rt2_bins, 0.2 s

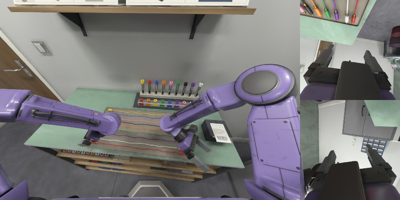R 253 -246 129, -61 -74 -28, 79 -53 -32, 94. L 360 316 136, 10 76 -64, -99 13 0, 94. Base. Head 0 46. Camera 131 0 617, 70 0 -72, 0 -100 0

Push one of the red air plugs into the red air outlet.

0 138 147 127 140 103 156 0 128 128 128 128 128 128 0 128 128 128 128 128
